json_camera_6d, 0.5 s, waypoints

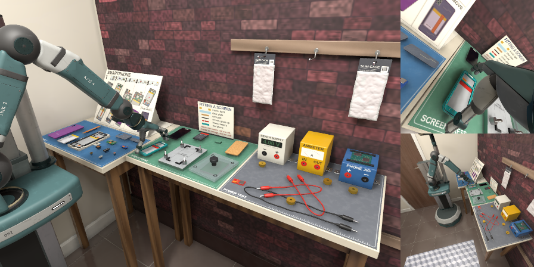R -206 54 1117, 5 90 43, 68 -35 65, 96, tips 15 -28 114, 21 121 114, 4 122 116. Base. Camera 533, -4 -91 -42
{"arm": {"position": [-0.206, 0.054, 1.117], "rotation": [-0.733, -0.259, 0.629, 0.678, -0.352, 0.645], "gripper": 0.096, "thumb": [0.015, -0.028, 0.114], "index": [0.021, 0.121, 0.114], "middle": [0.004, 0.122, 0.116]}, "base": [0.000, 0.000, 0.000]}

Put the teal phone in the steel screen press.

{"arm": {"position": [-0.205, 0.069, 1.124], "rotation": [-0.739, -0.256, 0.623, 0.672, -0.354, 0.651], "gripper": 0.096, "thumb": [0.015, -0.028, 0.114], "index": [0.021, 0.122, 0.114], "middle": [0.004, 0.122, 0.115]}, "base": [0.000, 0.000, 0.000]}
